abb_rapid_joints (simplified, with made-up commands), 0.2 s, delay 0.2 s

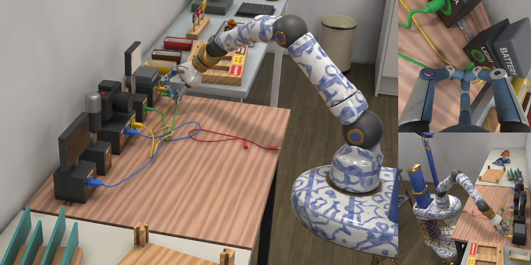R joints 18 42 -17 81 56 35 -4, 689 -265 50, 63 1 -78, 33 -91 26, 0, tips 0 -9 133, 5 3 131, -8 6 134. Torso joints 410. Base. Camera 135 1695 989, 20 -86 -47, -97 -24 3
MoveAbsJ [18.4,41.6,-17.2,80.9,56.1,35.3,-3.8], v10, fine, tool0;
g_MoveTo 0.3;
Set_thumb [0.0,-9.3,133.1];
Set_index [4.6,2.7,130.5];
Set_middle [-7.7,6.1,134.0];
Set_torso [410.1];
Set_base [0.0,0.0,0.0];

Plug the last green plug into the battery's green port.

MoveAbsJ [18.5,42.4,-16.8,80.3,56.5,34.6,-4.2], v20, fine, tool0;
g_MoveTo 0.0;
Set_thumb [0.0,0.7,126.1];
Set_index [-4.4,-2.2,123.6];
Set_middle [5.3,-2.9,123.0];
